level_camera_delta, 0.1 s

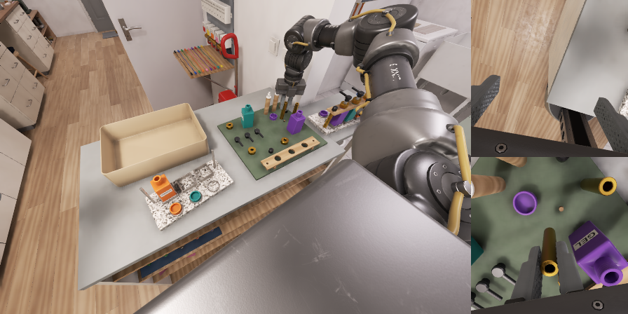R 225 481 655, 0 100 1, 100 0 -4, 17. L -561 336 117, 0 100 0, 83 0 56, 110. Base. Head -34 53. Camera 604, 0 80 60, 100 0 0

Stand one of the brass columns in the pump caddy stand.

R457484464499501500483 L500500500
